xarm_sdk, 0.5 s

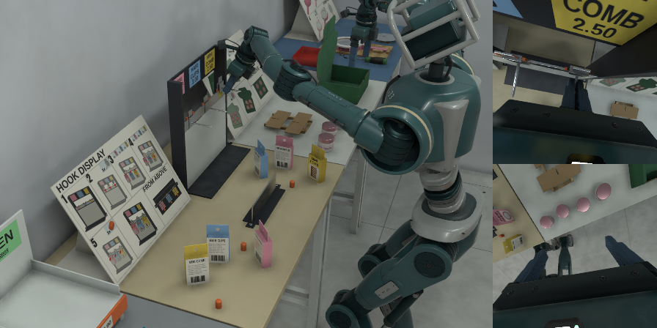R 361 -313 304, 6 0 -100, 0 -100 -1, 110. L 671 28 246, 46 8 -89, 17 -98 0, 4. Base. Camera -327 1545 1056, 45 -73 -52, -85 -52 1
right.set_servo_cartesian([361.3, -312.8, 304.1, -179.7, -3.5, -0.2])
right.set_gripper_position(850)
left.set_servo_cartesian([671.1, 28.1, 246.0, -179.8, -27.6, 9.9])
left.set_gripper_position(29)
base.move(0.0, 0.0, 0.0)

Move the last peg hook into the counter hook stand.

right.set_servo_cartesian([361.3, -312.7, 304.2, -179.7, -3.5, -0.2])
left.set_servo_cartesian([672.3, 28.8, 232.9, -179.7, -27.6, 9.9])
left.set_gripper_position(0)
base.move(-0.1, 0.0, 0.0)
